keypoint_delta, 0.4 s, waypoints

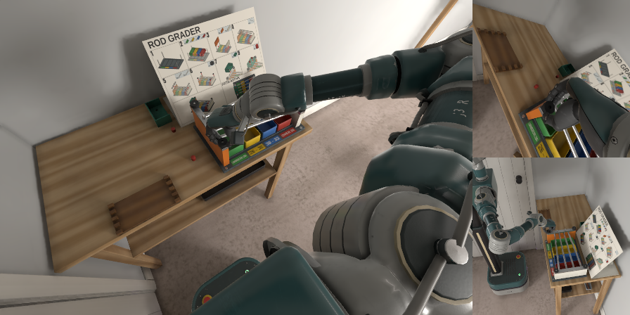R -40 495 356, 0 100 0, -91 0 42, 22, tips 15 28 124, 23 65 125, 6 65 124, -10 40 63, -21 39 56. Base. Head -32 59. Camera 630, 0 85 52, 100 0 0

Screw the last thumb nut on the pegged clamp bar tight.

R499499501486500505512501493t501518495i499492498m500493498r500500496l500501497 B500500500
